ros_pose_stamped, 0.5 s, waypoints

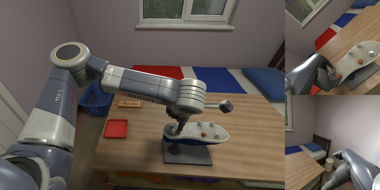R 302 -502 373, 61 8 -79, 60 -70 39, 96, tips 15 -12 123, 21 106 124, 4 106 125, -13 107 122, -28 104 102. L 471 23 223, -7 -2 -100, -97 -22 7, 21, tips 15 -22 124, 15 -71 125, 6 -44 75, -10 -40 66, -21 -39 60. Base. Head 22 39. Camera 112 30 636, 72 29 -63, 37 -93 0
right_pose: {position: {x: 0.3019, y: -0.5020, z: 0.3735}, orientation: {x: 0.867, y: 0.377, z: 0.312, w: 0.090}}
right_gripper: {position: 0.0960}
right_thumb: {thumb_x: 0.0149, thumb_y: -0.0120, thumb_z: 0.1231}
right_index: {index_x: 0.0211, index_y: 0.1056, index_z: 0.1242}
right_middle: {middle_x: 0.0039, middle_y: 0.1063, middle_z: 0.1253}
right_ring: {ring_x: -0.0125, ring_y: 0.1067, ring_z: 0.1216}
right_little: {little_x: -0.0281, little_y: 0.1044, little_z: 0.1022}
left_pose: {position: {x: 0.4712, y: 0.0228, z: 0.2227}, orientation: {x: 0.780, y: -0.625, z: -0.020, w: 0.031}}
left_gripper: {position: 0.0208}
left_thumb: {thumb_x: 0.0147, thumb_y: -0.0217, thumb_z: 0.1242}
left_index: {index_x: 0.0152, index_y: -0.0715, index_z: 0.1253}
left_middle: {middle_x: 0.0058, middle_y: -0.0435, middle_z: 0.0745}
left_ring: {ring_x: -0.0097, ring_y: -0.0401, ring_z: 0.0659}
left_little: {little_x: -0.0213, little_y: -0.0393, little_z: 0.0596}
base: {forward: 0.0000, left: 0.0000, turn_left: 0.000}
head: {pan: 0.378, tilt: 0.683}

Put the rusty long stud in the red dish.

right_pose: {position: {x: 0.3017, y: -0.5019, z: 0.3735}, orientation: {x: 0.867, y: 0.377, z: 0.313, w: 0.091}}
left_pose: {position: {x: 0.4674, y: 0.0207, z: 0.2226}, orientation: {x: 0.861, y: -0.506, z: -0.023, w: 0.035}}
left_gripper: {position: 0.0206}
left_thumb: {thumb_x: 0.0148, thumb_y: -0.0218, thumb_z: 0.1242}
left_index: {index_x: 0.0144, index_y: -0.0715, index_z: 0.1250}
left_middle: {middle_x: 0.0057, middle_y: -0.0434, middle_z: 0.0746}
left_ring: {ring_x: -0.0099, ring_y: -0.0402, ring_z: 0.0664}
left_little: {little_x: -0.0209, little_y: -0.0394, little_z: 0.0592}
